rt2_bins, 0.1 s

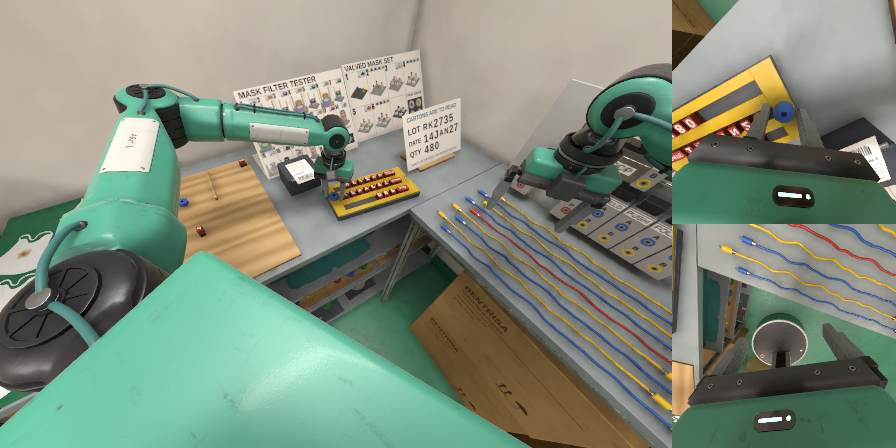R 560 -142 232, 0 0 -100, 0 -100 0, 110. L 584 307 56, -1 -1 -100, -27 96 0, 41. Base. Head 29 51. Camera 122 38 562, 55 31 -78, 49 -87 0

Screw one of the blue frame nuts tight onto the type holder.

0 128 128 128 128 128 128 0 128 128 128 128 128 173 161 128 128 128 128 128
